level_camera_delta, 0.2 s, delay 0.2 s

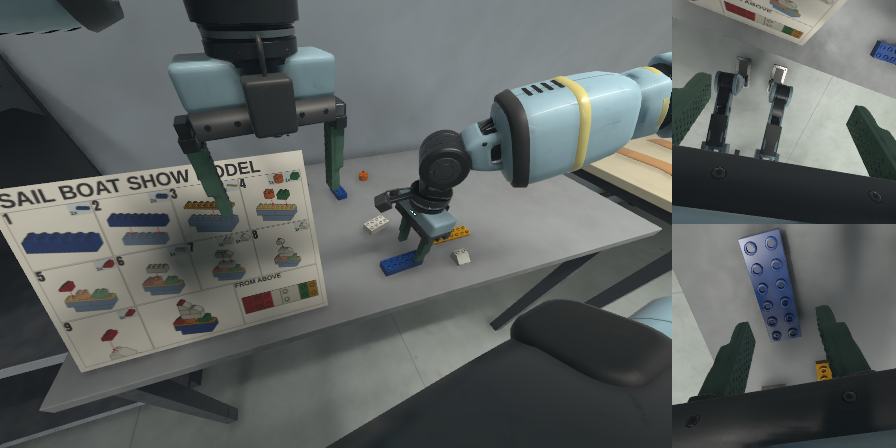R 165 380 317, 0 100 1, -35 0 94, 51. L -60 147 204, 0 100 0, 92 0 39, 110. Base. Head -23 45. Camera 439, 0 70 71, 100 0 0

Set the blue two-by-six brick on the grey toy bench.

R491514493500500500500 L500500500
